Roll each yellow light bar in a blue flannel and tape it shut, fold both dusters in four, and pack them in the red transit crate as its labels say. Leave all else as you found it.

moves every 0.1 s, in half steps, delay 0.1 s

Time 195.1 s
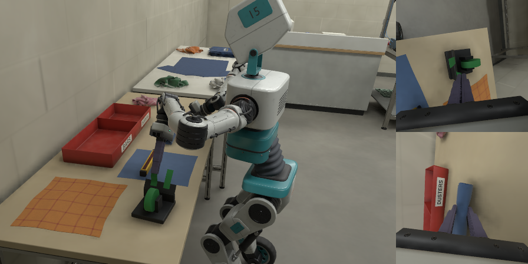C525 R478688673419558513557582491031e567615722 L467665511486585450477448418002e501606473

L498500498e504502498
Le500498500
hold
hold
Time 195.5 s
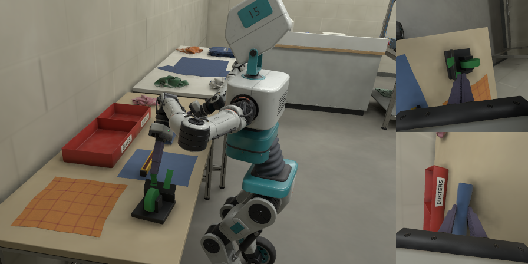C525 R478688673419558513557582491031e567615722 L467665511486586450476448418002e501607473

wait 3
L500498500
hold
hold
L498492500502488498500
L498486502502476496500
L498484502504472496500
L498484502506474496500
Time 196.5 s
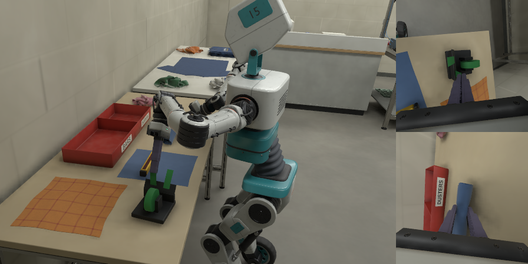C525 R478688673419558513557582491031e567615722 L467663511493586450485450415002e499602475

L500482502506476496500
L498480502506480496500
L496478504508488494500e500484504
L496476508509498491500e502480504
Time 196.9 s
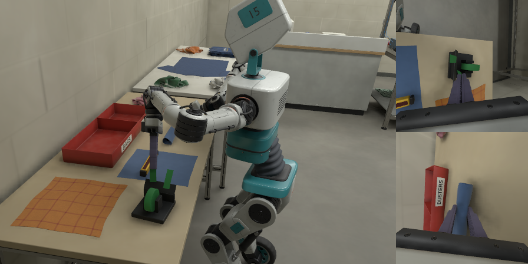C525 R478688673419558513557582491031e567615722 L467660511504589454497454411002e499601476

L497474510509506491500e502480504
L497476510507510492500
L498484506504508494500
hold
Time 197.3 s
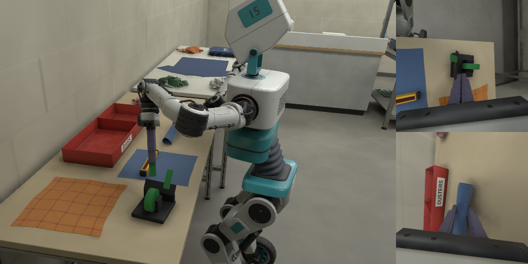C525 R478688673419558513557582491031e567615722 L466654513509591459492460409002e499596477

L500500500
hold
L498500504502502500500
L493492524508512500500
L489486545514524497500e489492511
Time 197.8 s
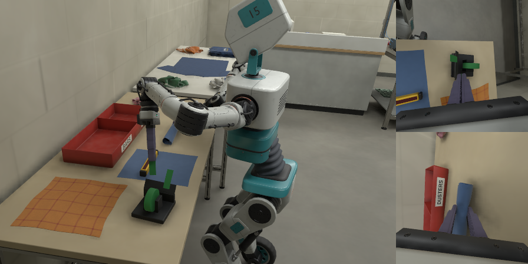C525 R478688673419558513557582491031e567615722 L465653515509592461489462408002e498595478

L487484557518528497500e485496513
L486488561518530497500e481496517
L488490567514530495500e475488524
L488496573512532495500
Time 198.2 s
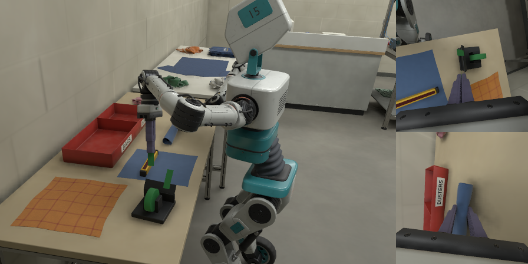C525 R478688673419558513557582491031e567615722 L462650527503595470468473409002e494593482

L491500579512532495500
L493502585510532495500
L491504587510532495500
L491504587510534497500e473470552
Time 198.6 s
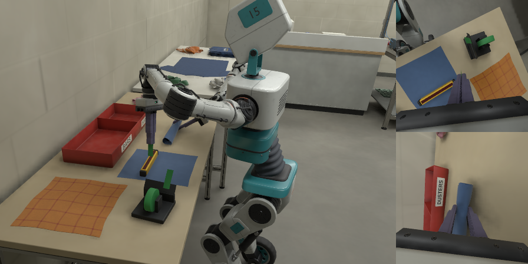C525 R478688673419558513557582491031e567615722 L460650546501597477445481418002e486586493

L493504585510534497500e475474552
L493504585510532495500e473480554
L493506587510532495500e473486556
L493506587510532497500e475490558
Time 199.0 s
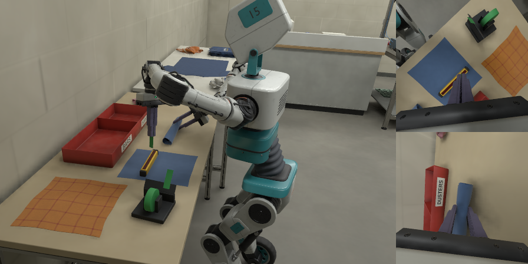C525 R478688673419558513557582491031e567615722 L459651565499599483426488434002e480581506

L495504586508532498500e476492560
L497506586508530496500e476496564
L499508588508528496500e480498565
L499510588508528498500e482502567
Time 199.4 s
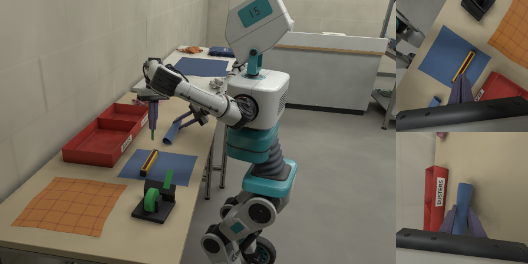C525 R478688673419558513557582491031e567615722 L458653584499599489412494453002e475579521

L502510590506528500500e484504569
L503510590506526500500e486506571
L505512590506524498500e488508573
L508514592506524498500e493512575
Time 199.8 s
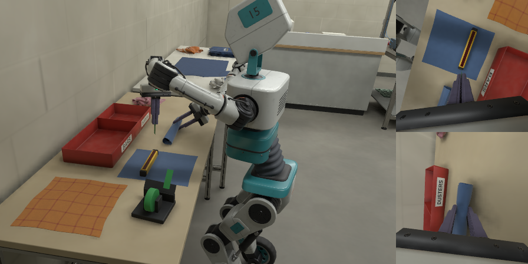C525 R478688673419558513557582491031e567615722 L458655604499600493404497472002e472581537

L508516594506524500500e497514578
L510516594504522500500e501518580
L510516594504522500500e505522582
L510516594504522500500e511524581
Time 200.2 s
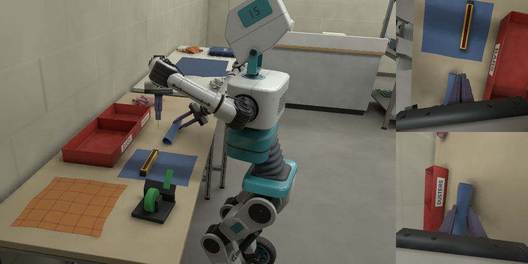C525 R478688673419558513557582491031e567615722 L460658625499600496401499489002e472585556

L510516594504522500500e517524583
L512518591504520500500e523526583
L511520585504518500500e527528577
L509524576504516500500e528532568
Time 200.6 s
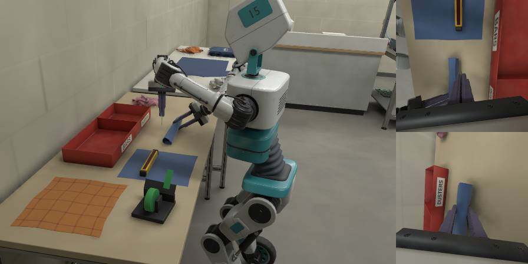C525 R478688673419558513557582491031e567615722 L463662646500600498400500505002e477591575

L508530562504512500500e525532557
L507536550502510502500
L506538540502506502500
L506538530502504502500
